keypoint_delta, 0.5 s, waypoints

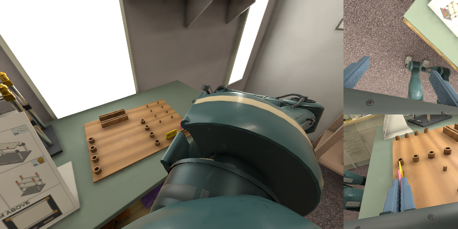R 69 388 452, -80 34 -50, -53 1 85, 3. L -495 271 -222, 0 100 0, 44 0 90, 110. Base. Head -64 38. Camera 462, 0 62 78, 100 0 0

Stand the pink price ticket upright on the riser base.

R400480470502500496498500504 L500500500500500500500500500 B500500500 E501500
